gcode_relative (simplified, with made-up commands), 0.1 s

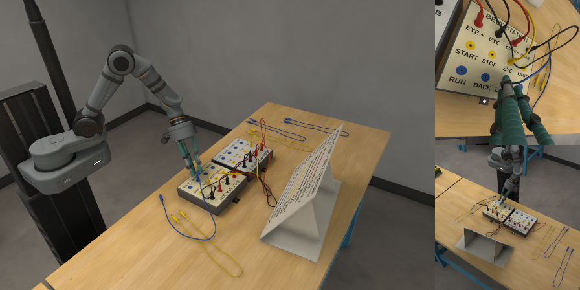R 480 327 82, 51 -22 -83, 76 -34 56, 24. Base. Camera 1137 -337 832, -52 64 -56, 80 60 -5

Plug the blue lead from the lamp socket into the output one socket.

G91 G1 X-3.9 Y1.3 Z11.4
